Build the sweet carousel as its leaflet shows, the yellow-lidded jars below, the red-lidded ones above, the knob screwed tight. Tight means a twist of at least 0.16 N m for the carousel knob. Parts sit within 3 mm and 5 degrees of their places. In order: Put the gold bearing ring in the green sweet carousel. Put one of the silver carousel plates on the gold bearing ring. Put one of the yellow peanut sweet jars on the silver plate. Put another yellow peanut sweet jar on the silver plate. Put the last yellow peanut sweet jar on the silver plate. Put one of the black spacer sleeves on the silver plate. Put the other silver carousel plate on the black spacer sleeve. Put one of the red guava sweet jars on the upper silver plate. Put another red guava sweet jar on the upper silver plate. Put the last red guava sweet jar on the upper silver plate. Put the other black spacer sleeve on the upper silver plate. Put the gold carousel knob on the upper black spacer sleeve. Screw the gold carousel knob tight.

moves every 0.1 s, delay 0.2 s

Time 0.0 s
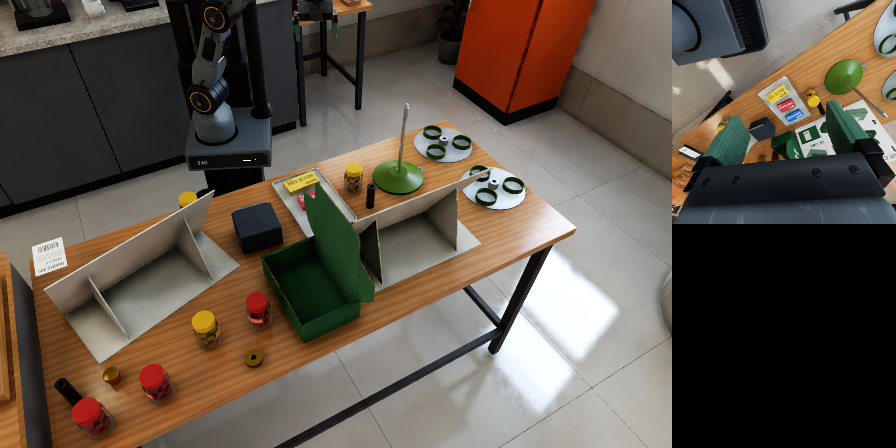C547 R488663586501600500600499509094e416654608

hold
R500498500
R500494500e500494500
R500489500e499487500
R500483500e499482500
R500478500e501480500
R500474500e503480499
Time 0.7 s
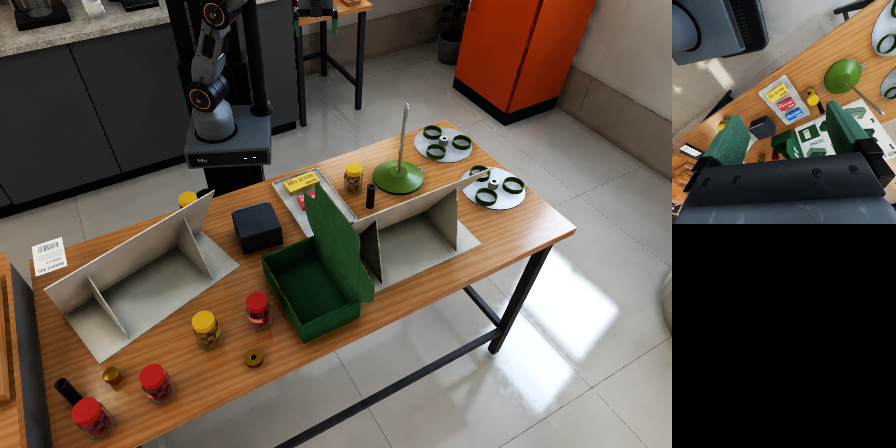C547 R488660586501600500600499509094e417651608

R499475500e502480499
R500478500e501480500
R500479500e501480500
R500481500e499480500
R500481500e499480500
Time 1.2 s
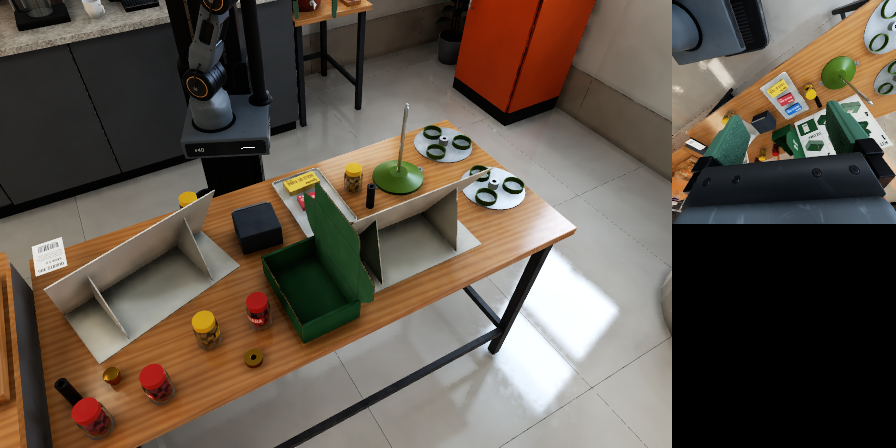C547 R488645586501600500600499509094e418640608

R500479500e500480500
R500479500e500480500
R500480500e500480500
R499480500e499480500
R500481500e499480500
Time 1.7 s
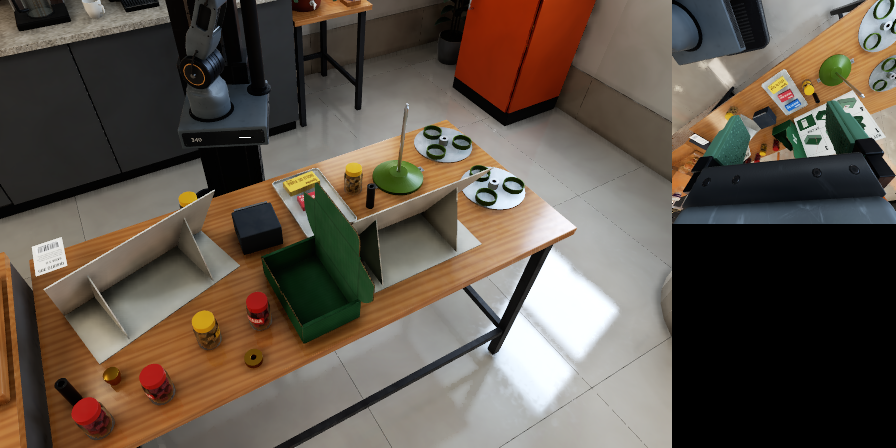C547 R488635586501600500600499509094e418629608

R500481500e499480500
R500481500e499480500
R500480500e500480500
R500480499e499480500
R500484499e497478501
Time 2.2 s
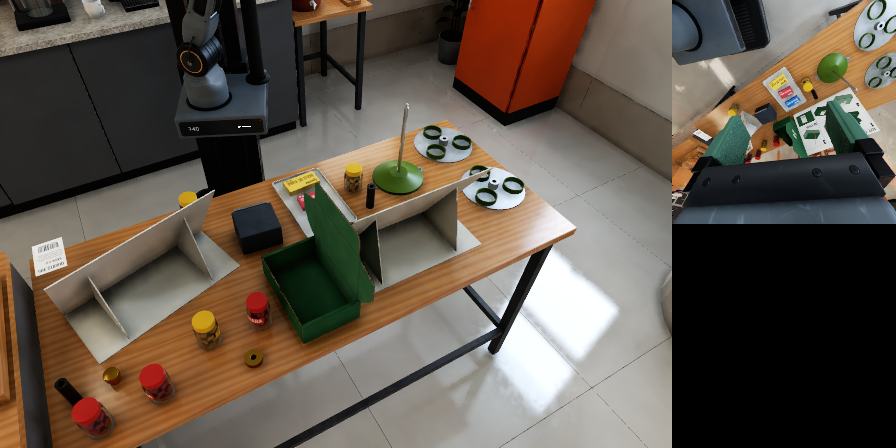C547 R488623586501600500600499509094e418617608

R499490500e495482502
R499495500e497491501
hold
hold
hold
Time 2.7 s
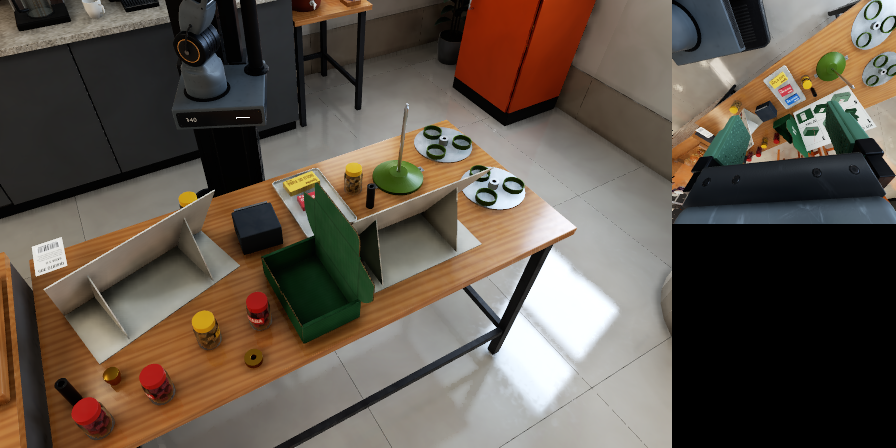C547 R487617586501600500600499509094e416608608

hold
R492505497502498501472
R483511492504495501500
R471517486506492501500
R463522482508490502500
R458526479510488502500
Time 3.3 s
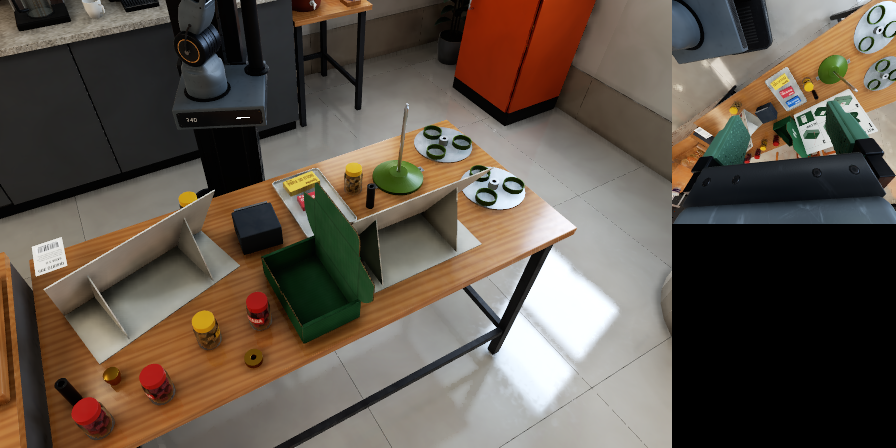C547 R486619585500600502599500512094e412607608

R455528478511487503500
R453529477510486504500
R453529476510486504500
R452529476510487505500
R452529476510487506500
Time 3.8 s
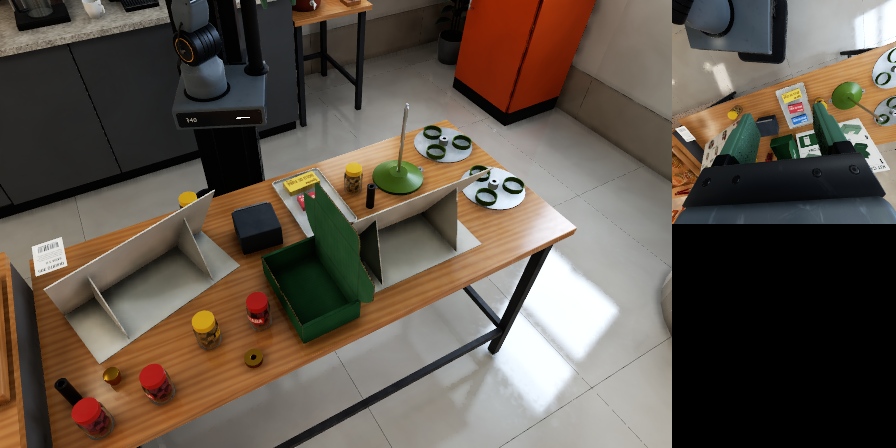C547 R464633574494598519594500533066e398604611

R452529476509486506500
R452529476509486507500
R452528475509486508500
R452529474508486508500
R452529474507486508500
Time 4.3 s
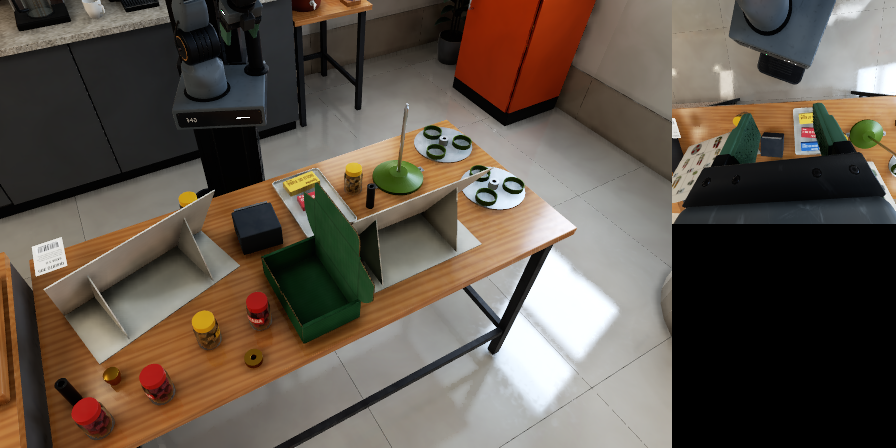C547 R434651559476591535581499558066e396604610

R451528474507486509500
R451528474507485509500
R452528473507485509500
R454527474506486510500
R458525476504487509500
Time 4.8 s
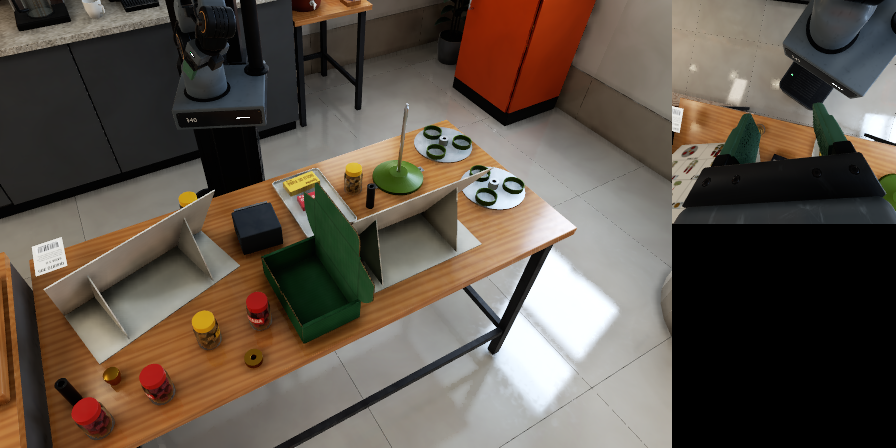C547 R407668545454580539563499577066e398605601

R468519481503490507500
R479512487502494505500
R490506493500497503500
R498501497
hold
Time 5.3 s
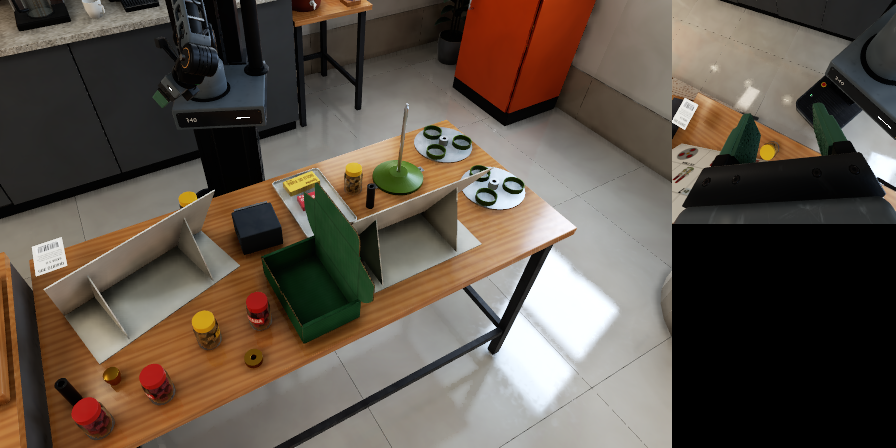C547 R387680534437569535547499588066e398608590

hold
hold
hold
B503500503
B511500511
B522500522
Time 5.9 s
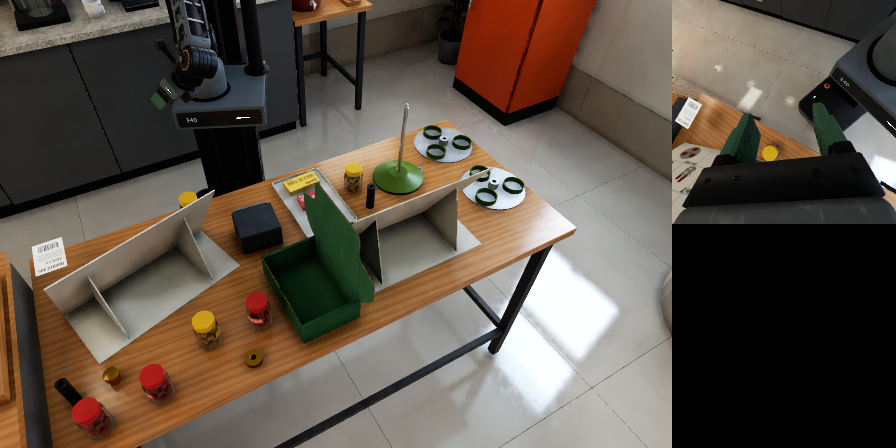C547 R387680533436569534546500589066e398608590

B533501534
R501501498500499500500 B542502544
B551502552
B557503556
R501500499 B562504562
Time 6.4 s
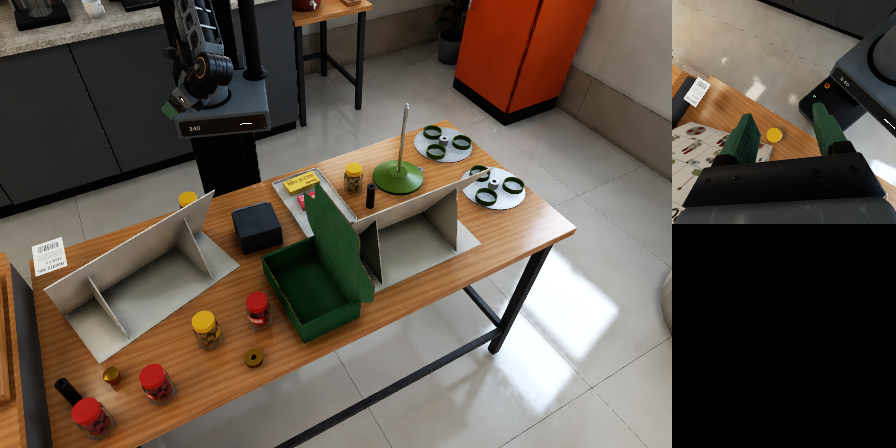C547 R399680519433569526537500593066e404608577

B564504564
B564504561
B562503559
B557503556
B550503551
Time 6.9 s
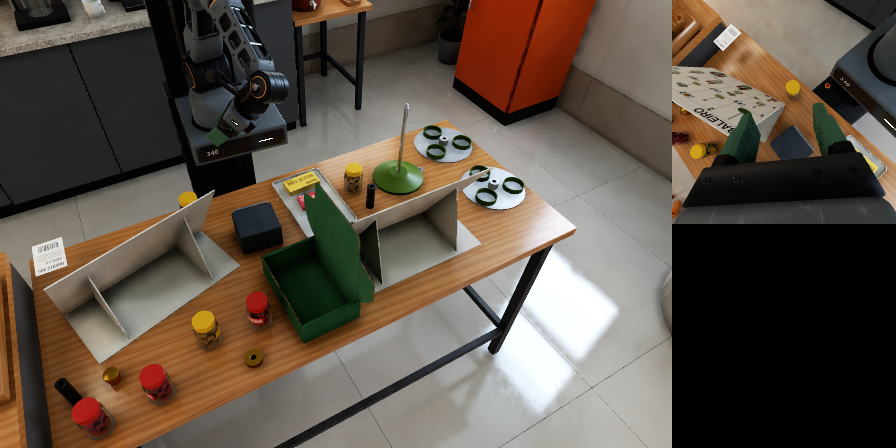C547 R432680491428569510513500599066e423608549

B542502542
B533501530
B523501520
R498500500 B511501511
B507501502
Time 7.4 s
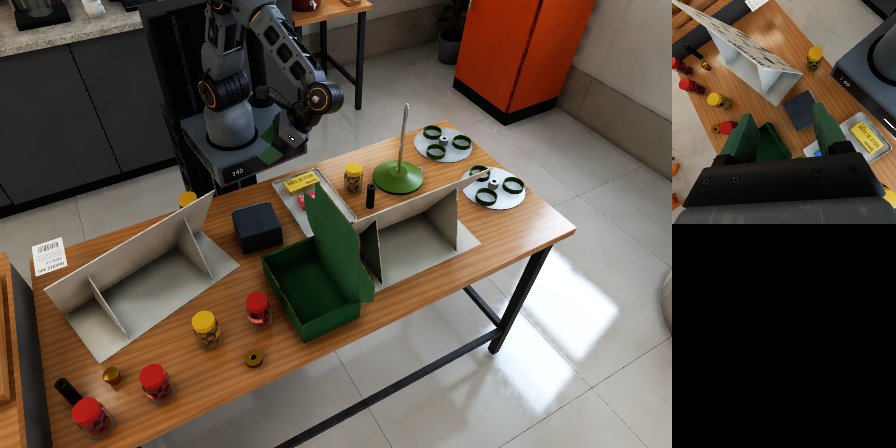C547 R461680475428569497496500600066e442608531

B517501500
B532501500
R503501497 B544500498
B552500497
B554500499
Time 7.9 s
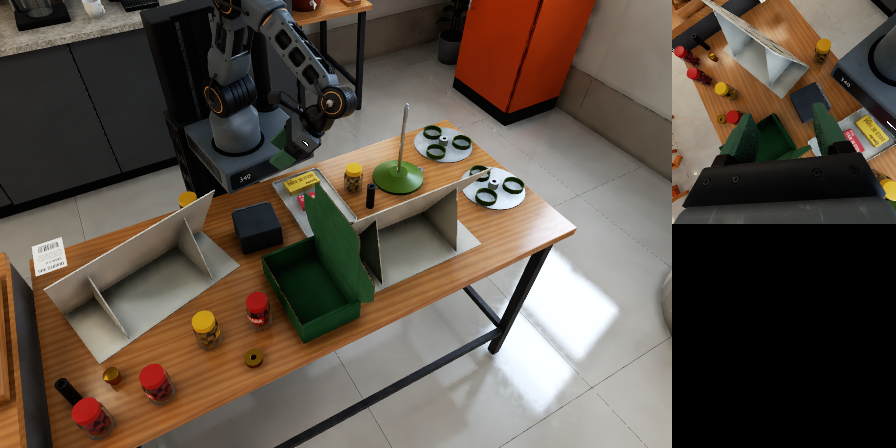C547 R468680468428569495493500600066e449608523

B551500500
B543500500
B530500500
B515500499
hold
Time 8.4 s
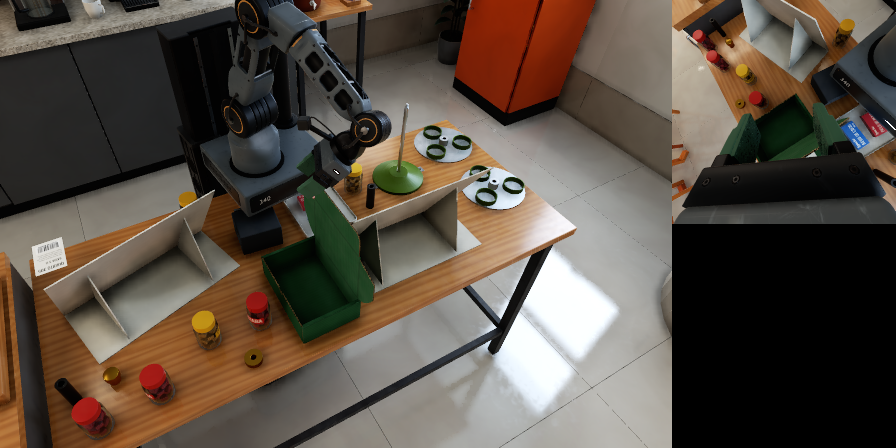C547 R485680445428569495493500600066e465608501

hold
hold
hold
hold
hold
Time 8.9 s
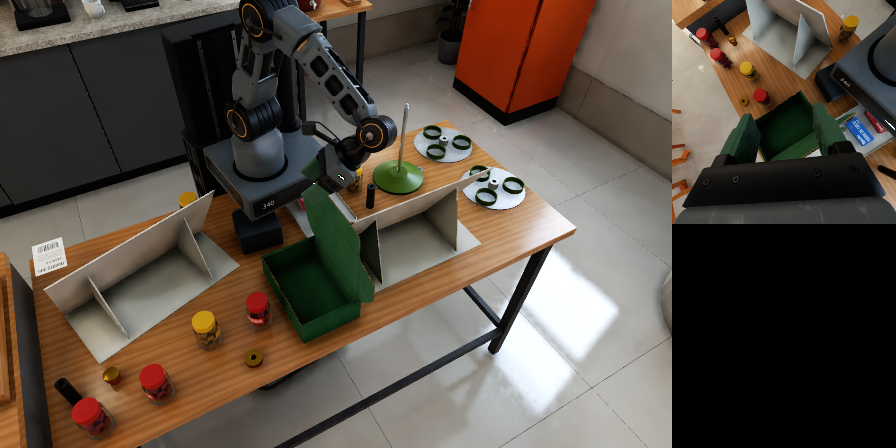C547 R486680442428569495494500600066e467608497

hold
hold
R496505490500501501500
R492511478500502502500
R487519465500503503500
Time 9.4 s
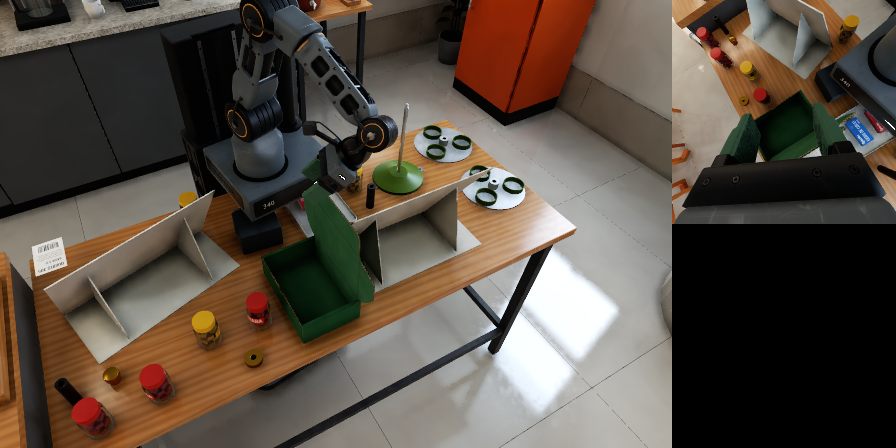C547 R487680443428569495493500600066e467608497

R482525456500504505500
R479531453500505505500
R477535453500505505500
R476536456500504505500
R475539458499504505500
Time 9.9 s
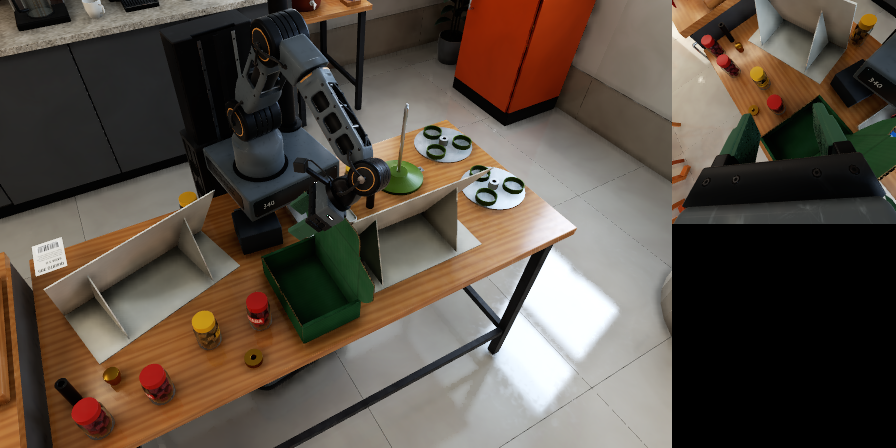C547 R479691423423564501501500600066e473616481

R473542460499504506500
R472544463500504506500
R473546467500504505500
R475548470500504504500
R479551474501504504500
